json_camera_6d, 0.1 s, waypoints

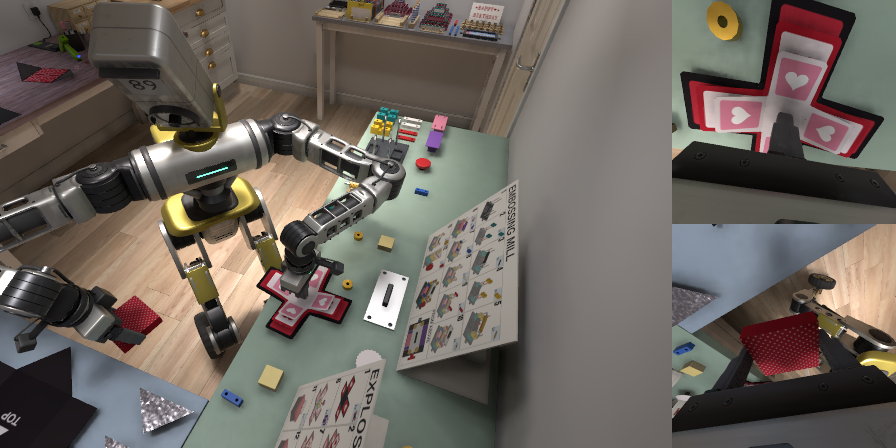R -431 206 714, 15 48 86, -81 -43 38, 86. L -82 173 881, -2 68 73, -43 65 -62, 0. Base. Camera 774, 2 -69 -72
{"right": {"position": [-0.431, 0.206, 0.714], "rotation": [-0.560, 0.763, -0.324, -0.815, -0.434, 0.384], "gripper": 0.086}, "left": {"position": [-0.082, 0.173, 0.881], "rotation": [0.901, 0.331, -0.281, -0.434, 0.650, -0.624], "gripper": 0.000}, "base": [0.000, 0.000, 0.000]}

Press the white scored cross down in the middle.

{"right": {"position": [-0.431, 0.206, 0.714], "rotation": [-0.560, 0.763, -0.324, -0.815, -0.435, 0.384], "gripper": 0.084}, "left": {"position": [-0.082, 0.176, 0.883], "rotation": [0.901, 0.331, -0.281, -0.434, 0.650, -0.624], "gripper": 0.000}, "base": [0.000, 0.000, 0.000]}
